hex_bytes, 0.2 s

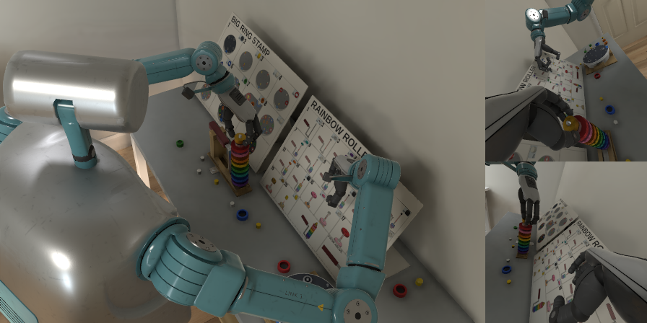R 209 973 844, -31 95 4, 11 0 99, 32, tips 16 14 109, 15 80 109, 7 44 74. L 2 977 1028, -1 100 0, -86 -1 51, 29, tips 15 -25 124, 24 -68 125, 6 -68 125. Base. Camera 1975, 1 72 69, 100 -1 0

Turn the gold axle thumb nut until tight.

800800800800800800A978008008008008008008008008008057F98057FB7F530BB1F80080080080080080080D7F8800800800800
